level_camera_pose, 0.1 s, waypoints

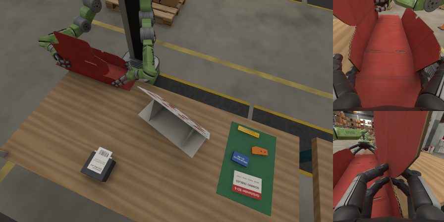R -605 827 762, 78 10 -61, -61 -10 -79, 0, tips 18 -5 145, 18 7 146, -18 9 143, -18 -6 146. L -281 880 720, -83 45 31, 35 0 94, 126, tips 19 101 127, 18 -100 130, -18 -82 142, -18 81 142. Base. Camera 1716, 4 89 45, 100 -4 0
R349707441578510439439490421000t500500500i500500500m500500500r500500500 L430720430417545531535500594126t500500500i500500500m500500500r500500500 B500500500

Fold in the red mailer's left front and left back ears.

R349708440578511438439490421000t500516492i501458468m501473480r501526485 L429720430418547532536500593126t500484510i500526515m500530508r500470508
